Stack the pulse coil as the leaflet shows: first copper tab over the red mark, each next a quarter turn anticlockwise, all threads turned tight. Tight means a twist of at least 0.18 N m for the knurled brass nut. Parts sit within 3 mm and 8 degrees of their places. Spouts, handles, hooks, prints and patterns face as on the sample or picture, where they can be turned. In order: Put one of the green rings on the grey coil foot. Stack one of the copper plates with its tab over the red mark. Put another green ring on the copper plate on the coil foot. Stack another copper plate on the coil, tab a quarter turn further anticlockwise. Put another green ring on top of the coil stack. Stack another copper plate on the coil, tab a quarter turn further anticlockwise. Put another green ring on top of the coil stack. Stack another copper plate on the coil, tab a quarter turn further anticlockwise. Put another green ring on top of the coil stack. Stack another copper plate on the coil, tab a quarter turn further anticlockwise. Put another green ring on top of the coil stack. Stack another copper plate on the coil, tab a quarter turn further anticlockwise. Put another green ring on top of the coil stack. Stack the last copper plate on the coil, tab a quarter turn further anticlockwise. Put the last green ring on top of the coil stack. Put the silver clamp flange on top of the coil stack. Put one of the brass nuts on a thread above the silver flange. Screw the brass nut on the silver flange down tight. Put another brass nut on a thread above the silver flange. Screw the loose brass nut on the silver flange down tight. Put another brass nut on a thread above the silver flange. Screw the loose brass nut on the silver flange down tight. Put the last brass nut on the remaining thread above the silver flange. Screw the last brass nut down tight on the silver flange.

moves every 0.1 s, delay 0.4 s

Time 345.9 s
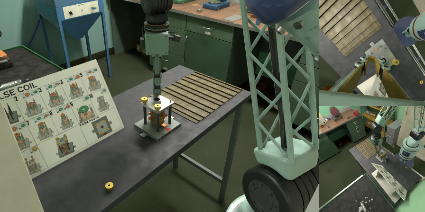C533 R497633488500600500493500400024e542473409

R500500500500523500500
R500500500500512500500
R500500500500504500500
hold
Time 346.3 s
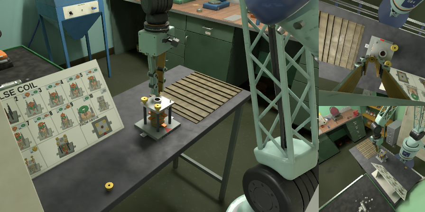C533 R497633488500600500439500421024e542473409

hold
R500500500500500500510
R500500500500500500509
hold
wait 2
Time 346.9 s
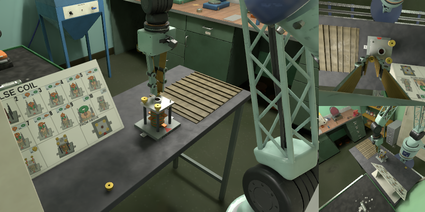C533 R497633488500600500428500431024e542473409

hold
R500500500500496500500
R500500500500488500500
R500500500500478500500
R500500500500468500500
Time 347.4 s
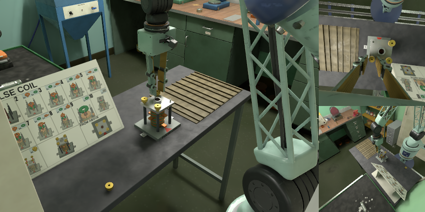C533 R497633488500600500428500431033e542473409

R500501500500461500500
R500501500500459500500
R500500500500459500500
R500499500500459500500
